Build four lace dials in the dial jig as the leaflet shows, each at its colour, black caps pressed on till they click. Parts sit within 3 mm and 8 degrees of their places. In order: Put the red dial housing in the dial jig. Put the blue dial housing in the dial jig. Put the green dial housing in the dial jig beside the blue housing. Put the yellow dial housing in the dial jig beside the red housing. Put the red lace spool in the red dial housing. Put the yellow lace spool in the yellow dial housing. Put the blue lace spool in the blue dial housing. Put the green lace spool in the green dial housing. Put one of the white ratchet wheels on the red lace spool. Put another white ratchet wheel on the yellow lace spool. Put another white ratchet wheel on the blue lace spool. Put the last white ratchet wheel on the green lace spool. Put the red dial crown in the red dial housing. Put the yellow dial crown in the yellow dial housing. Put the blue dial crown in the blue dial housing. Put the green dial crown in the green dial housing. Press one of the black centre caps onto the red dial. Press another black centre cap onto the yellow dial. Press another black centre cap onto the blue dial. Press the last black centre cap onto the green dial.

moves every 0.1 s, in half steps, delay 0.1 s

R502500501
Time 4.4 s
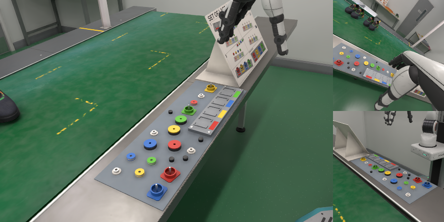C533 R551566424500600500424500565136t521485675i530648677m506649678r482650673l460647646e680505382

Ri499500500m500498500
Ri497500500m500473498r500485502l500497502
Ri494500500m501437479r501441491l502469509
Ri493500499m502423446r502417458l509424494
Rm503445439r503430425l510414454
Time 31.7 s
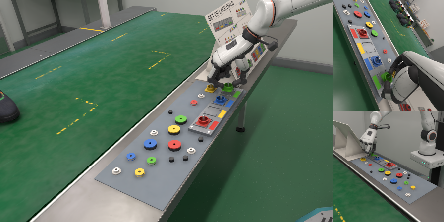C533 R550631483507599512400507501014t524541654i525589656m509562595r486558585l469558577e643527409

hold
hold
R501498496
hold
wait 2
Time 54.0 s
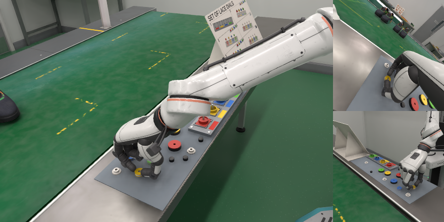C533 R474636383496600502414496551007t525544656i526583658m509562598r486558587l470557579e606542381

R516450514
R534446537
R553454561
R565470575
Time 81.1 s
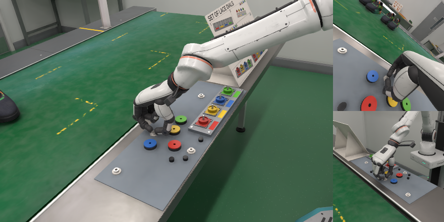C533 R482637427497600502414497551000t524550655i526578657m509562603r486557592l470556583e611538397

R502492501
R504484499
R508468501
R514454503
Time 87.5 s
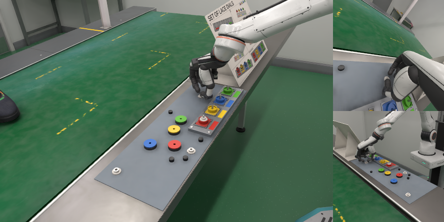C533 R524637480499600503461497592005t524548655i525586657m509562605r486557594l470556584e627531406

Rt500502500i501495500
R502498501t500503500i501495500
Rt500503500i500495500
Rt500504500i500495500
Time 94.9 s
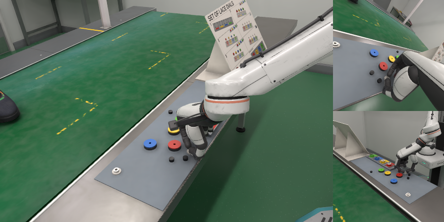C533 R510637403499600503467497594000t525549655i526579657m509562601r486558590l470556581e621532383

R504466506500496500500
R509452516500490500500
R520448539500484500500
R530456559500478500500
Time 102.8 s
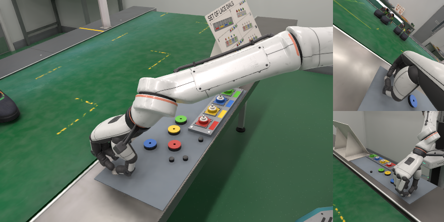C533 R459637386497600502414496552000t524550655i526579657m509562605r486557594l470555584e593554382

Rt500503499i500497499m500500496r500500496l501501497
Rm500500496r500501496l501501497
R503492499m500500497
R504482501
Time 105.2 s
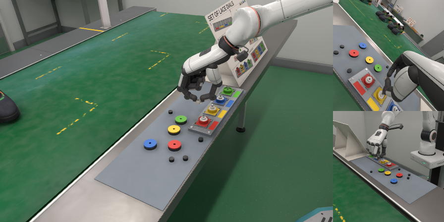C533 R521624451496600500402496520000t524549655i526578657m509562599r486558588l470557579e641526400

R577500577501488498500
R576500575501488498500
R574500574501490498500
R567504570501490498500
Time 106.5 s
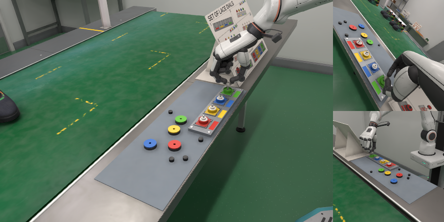C533 R548626481497600500400496505000t524549655i526578657m509562599r486558588l470557579e645527408

R502506501
R502508501
R503510499
R503510499
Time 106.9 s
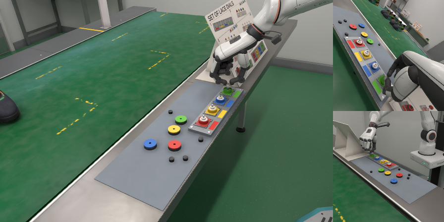C533 R548628481497600500400497505000t524549655i526578657m509562599r486558588l470557579e644527409

R503512499
R500512500
R500510500
R503506499
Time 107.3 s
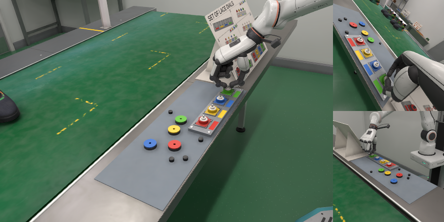C533 R548630481497600500400497505000t524549655i526578657m509562599r486558588l470557579e644527410

R503502499
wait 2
Rm500500499r500500499
R502496501t500501500i500499500
R502494501t500499500i500501500m500500501r500500501
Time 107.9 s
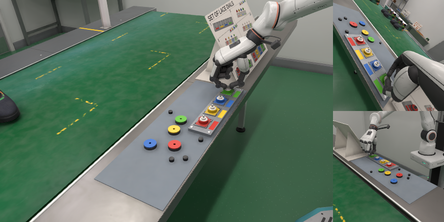C533 R548631481497600500400497505000t524549655i526578657m509562599r486558588l470557579e643527410

R501490498m500500501r500500501
R494482487500502500500t500498500i500502500
R484476473500506500500t500494500i499508500m500500502r500500502l500499502
R465480448500512500500t500489500i498513499m500500503r500500503
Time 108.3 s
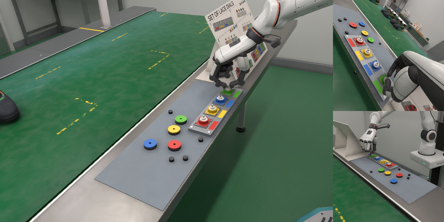C533 R548629480497600500400497506001t524548655i526579657m509562599r486558589l470557579e644527409

R450486425500516500500t500485501i498517499m500500503l500500502
R441492412500518500500t499487503i498515499m500500503r499500503l500500503
R440494410502518501500t499493500i499509500m500500503
R440496411501518503500t499498498
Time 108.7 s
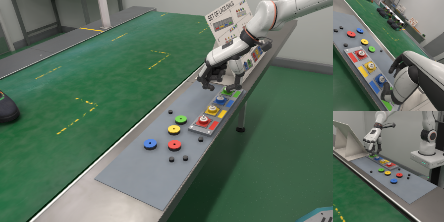C533 R536626463497600500402497519027t523532657i524599656m509562603r486557593l470556583e646525400

R441496414499518502500
R444498417499518502500
R445498420499518502500
R447498420499516502500
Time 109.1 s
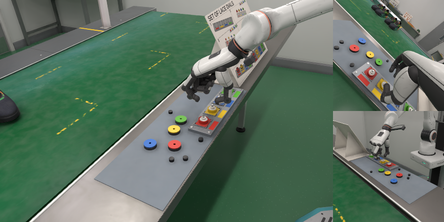C533 R525626447498600501405497530028t523532654i523601656m509562605r486557593l469556584e645525396

R445498422499516502500
R445498420499518502500
R443500415499520502500
R443506415499518502500
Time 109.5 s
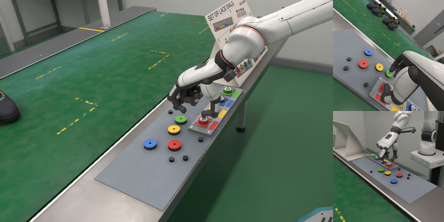C533 R513626429498600502410497543028t523531654i523601656m509562605r486557593l469556584e640525393

R442516417499518502500
R452528431499516502500
R471538456499512502500
R489534482499506502500
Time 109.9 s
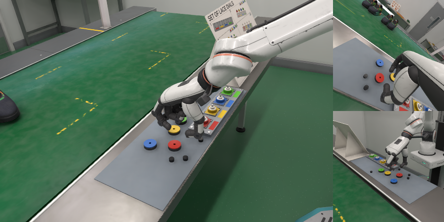C533 R500630412497600502416497555029t523531654i523601656m509562605r486557593l469556584e629529390

R498516495
hold
R504498501498500499500
hold
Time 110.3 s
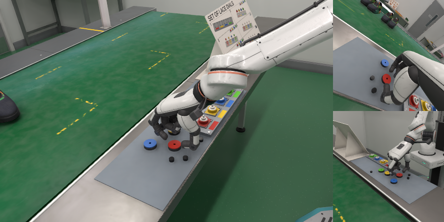C533 R498635409497600502418496557029t523531654i523601656m509562605r486557593l469556584e626530389

R502498501
R502502501t501507500i500496500
R503516499i500495500
R504524499
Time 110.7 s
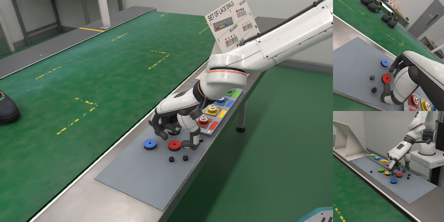C533 R499635409497600502418497557024t523535654i524599656m509562605r486557593l469556584e625530389

R504516501t501503500i501495500
R502506501i501495500
Rt500498500i500499500
Rm500500498r500500498l501500499
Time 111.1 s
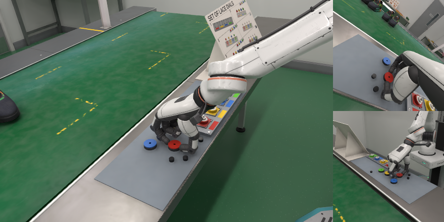C533 R499639409497600502418497557020t524537654i524594656m509562605r486557593l469556584e624531389

Rm500500497r500500497l501500498
Rt500502500i500499500m500500496r500500497l501500497
Rr500500497
R504500501
R504494501
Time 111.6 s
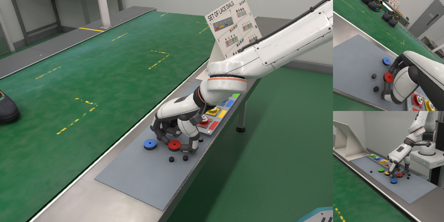C533 R499639409497600502418497557019t524538654i524594656m509562601r486557590l470556581e624531389

R506482502
R507458504
R516442516500498500500
R534442535500496500500
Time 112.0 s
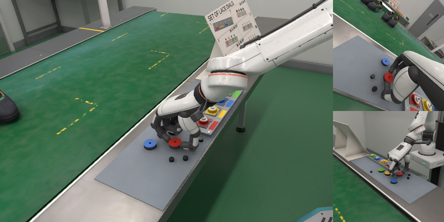C533 R499633410497600502418497557019t524538654i524595656m509562601r486557589l470556581e628529390

R551456554500496500500
R566474567500496500500
R570488573500494500500
R571498575500494500500
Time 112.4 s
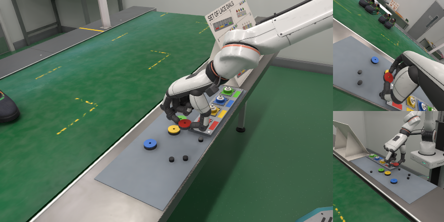C533 R509626420497600502416496554019t524538654i524595656m509562601r486557589l470556581e637526391

R561502563
R543508542
R524510523501498498500
R509506510
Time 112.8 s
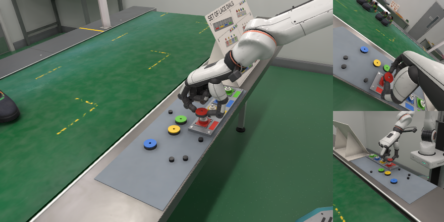C533 R522627434497600501414496552019t524538654i524595656m509562601r486557589l470556581e646524392

hold
hold
hold
R500502500
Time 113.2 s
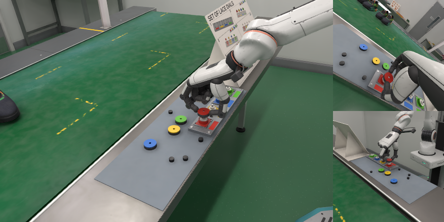C533 R522627435497600502414497551019t524538654i524595656m509562601r486557589l470556581e646524392

R500506500
R502510501
R503512499
R503512499
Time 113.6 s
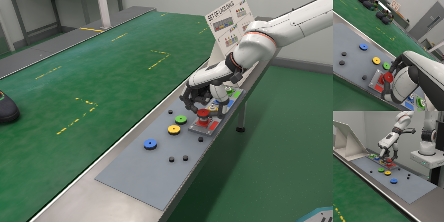C533 R522629435497600502414497551019t524538654i524595656m509562601r486557589l470556581e645524392

R502508501
R502506501
R502508501
R502506501
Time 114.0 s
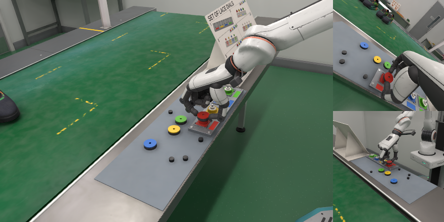C533 R522631434497600502414497551019t524538654i524595656m509562601r486557589l470556581e644524393

R502504501
hold
hold
hold
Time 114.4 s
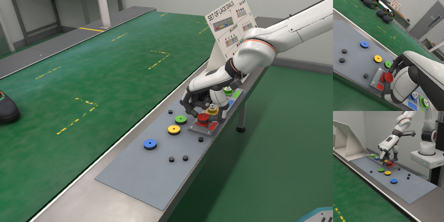C533 R522633435497600502414497551019t524538654i524595656m509562601r486557589l470556581e644524393

Rt500501500
R503496499t500501500i500499500
R503494499t500499500i500501500
R502490501t500498500i500502500
R502486501t500497500i500503500
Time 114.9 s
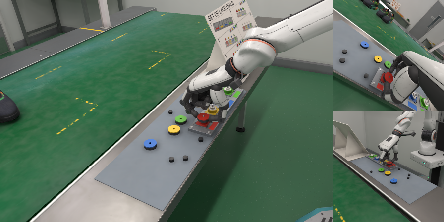C533 R522632434497600502414497551020t524537654i524595657m509562601r486557589l470556581e644524393

R500480500t499496500i499504500m500500501r500500501
R492480497t499496500i499505500m500500502r500500502l500500502
R477482494m500500503r500500503
R448488486m500500503r500500503l500500503
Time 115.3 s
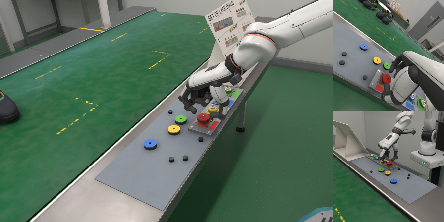C533 R521628434497600502414497551027t523533654i523600657m509562602r486557591l470556582e644524393

R421496479
R411508476m500500502
R421520479r500500501
R448530486
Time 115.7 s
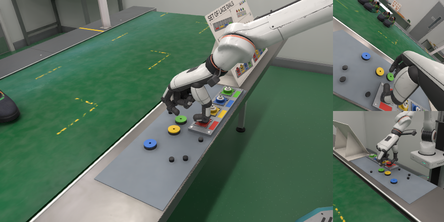C533 R504629429498600502414498551028t523532654i523601657m509562605r486557593l469556584e629529395

R475536492
R494522498
hold
hold
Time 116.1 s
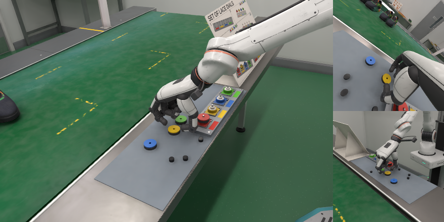C533 R498635428498600502414497551028t523532654i523602657m509562606r486557594l469556584e625531395

hold
R502512501t501505500i500497500
R502524501t501508500i500495500
R504522501i501496500
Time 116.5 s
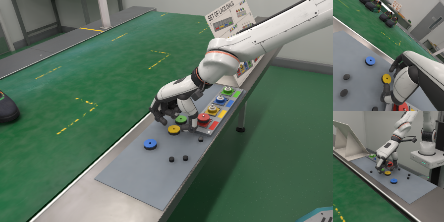C533 R498637428498600502414497551025t523534654i523600657m509562606r486557594l469556584e624531395

R504508501i501495500
Ri500495500
Rt500497500i500499500
Ri500500499m500500498r500500498l501500499
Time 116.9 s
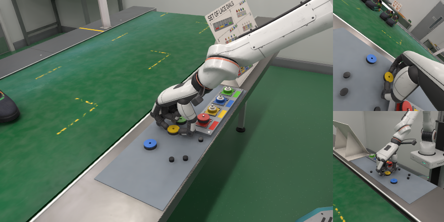C533 R498638428497600502414497551018t524539655i524596657m509562606r486557594l469556584e623531396

R503502499t500501499i500499499m500500496r500501497l501500498
Rt500502500i500498500r500501496l501500497
Rm500500497
R504494501r500500498l500500498
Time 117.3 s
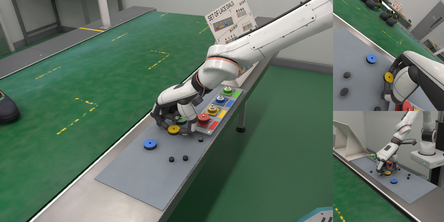C533 R498639428497600502414497551019t524538654i524595656m509562602r486558591l470556582e623532396

R504486501m500500498
R506468502
R511452506
R528448518
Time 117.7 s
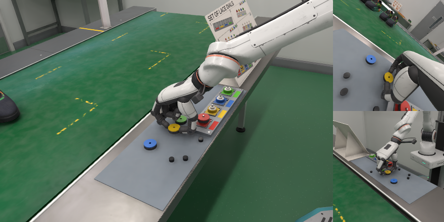C533 R499634428497600502414497551019t524538655i524595657m509562600r486557589l470556580e626530395

R546452531
R564464541
R575478547
R580490551
